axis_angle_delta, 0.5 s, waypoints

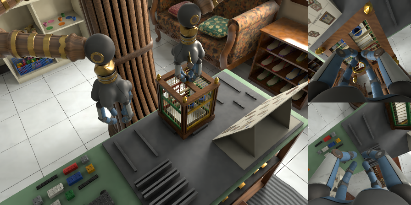R 521 -358 340, 0 0 -100, 97 26 0, 31, tips 0 -25 179, 24 0 179, 0 25 179, -25 0 178. L 478 3 294, 1 0 -100, 15 -99 0, 20, tips 0 19 179, 21 0 179, 1 -20 179, -19 -1 178. Base. Camera 1054 -528 973, -58 35 -73, 58 81 -7

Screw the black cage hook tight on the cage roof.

right position: 0.0 0.0 0.0; gripper: 3.1; thumb: 0.0 -0.1 0.0; index: 0.0 0.0 0.0; middle: 0.0 0.1 0.0; ring: 0.0 0.0 0.0
left position: 0.1 0.0 0.1; rotation: -0.42 0.60 -0.68 0.3; gripper: 2.2; thumb: 0.0 0.1 0.0; index: 0.2 0.0 0.0; middle: 0.0 -0.2 0.0; ring: -0.1 0.0 0.0
base: 0.0 0.0 0.0
